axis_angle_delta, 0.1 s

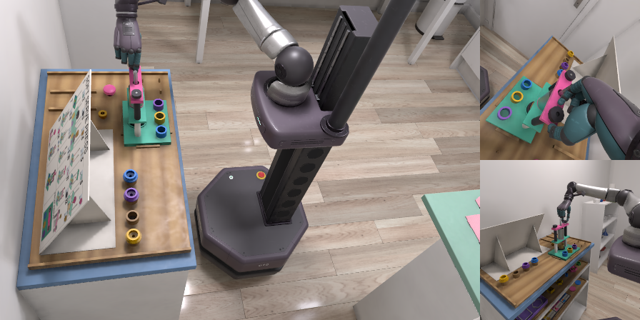R 521 -116 227, 0 -1 -100, -2 100 -1, 24, tips 15 20 124, 15 74 125, 6 43 74, -10 40 66, -21 39 60. Base. Camera 546 880 1116, -25 -55 -79, -97 19 17

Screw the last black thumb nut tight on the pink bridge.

position: 0.0 0.0 0.1; rotation: -0.03 0.02 1.00 16.1; gripper: 2.3; thumb: 0.0 0.0 0.0; index: 0.1 0.0 0.0; middle: 0.0 0.0 0.0; ring: 0.0 0.0 -0.1; little: 0.0 0.0 0.0
